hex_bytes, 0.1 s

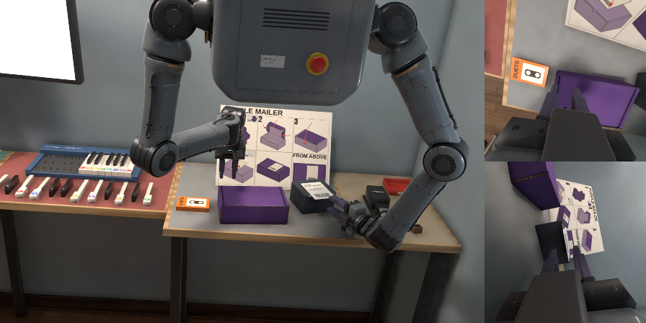R 353 761 1398, -51 3 86, -1 -100 3, 31. L 5 707 1462, -2 98 17, 100 0 10, 30. Base. Camera 835, 3 41 91, 100 -8 0

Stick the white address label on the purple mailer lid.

7EF802831800800800AB4800800800800800800AE4800800800
